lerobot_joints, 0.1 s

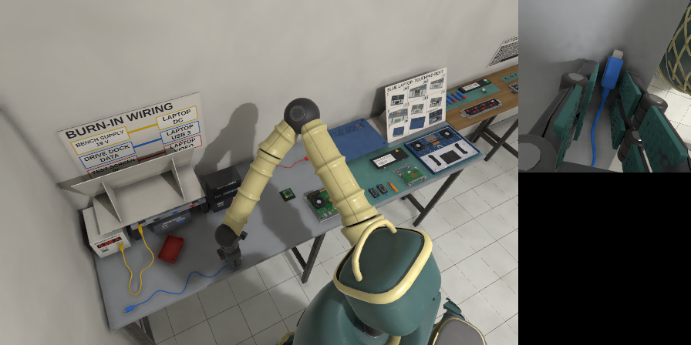R joints 119 28 39 127 94 50 22, 544 -114 18, -3 -6 -100, -89 46 0, 24. Torso joints 627. Base. Camera 175 324 1325, 32 -53 -79, -83 -55 3
{"j1.pos": 119.5, "j2.pos": 28.0, "j3.pos": 38.7, "j4.pos": 127.2, "j5.pos": 93.8, "j6.pos": 49.9, "j7.pos": 22.2, "grip.pos": 21, "t1.pos": 626.6, "forward.pos": 0.0, "left.pos": 0.0, "turn_left.pos": 0.0}

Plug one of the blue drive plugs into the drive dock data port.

{"j1.pos": 119.3, "j2.pos": 28.0, "j3.pos": 38.6, "j4.pos": 127.1, "j5.pos": 93.7, "j6.pos": 49.9, "j7.pos": 22.2, "grip.pos": 0, "t1.pos": 626.2, "forward.pos": -0.1, "left.pos": 0.0, "turn_left.pos": 0.0}
